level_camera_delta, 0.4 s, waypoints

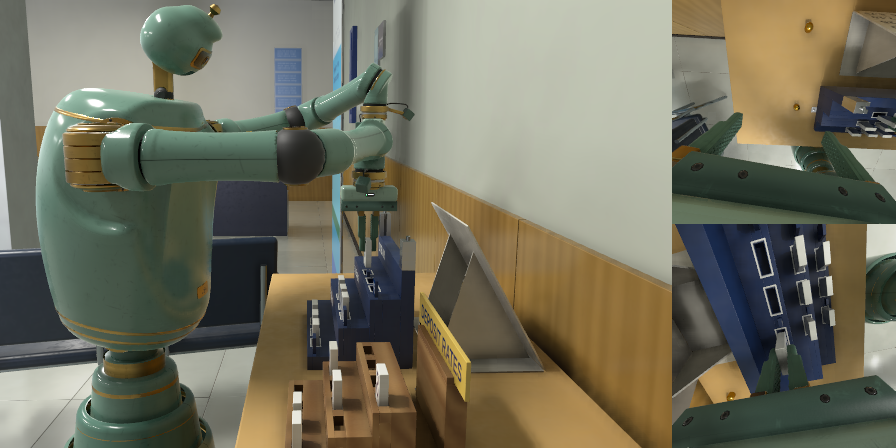R 67 253 1212, 0 100 0, -100 0 -5, 11. L 94 119 1505, 0 100 0, -13 0 -99, 110. Base. Camera 441, 0 17 99, 100 -1 0

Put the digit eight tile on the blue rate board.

R501511500500500499489 L500500500 B500500500
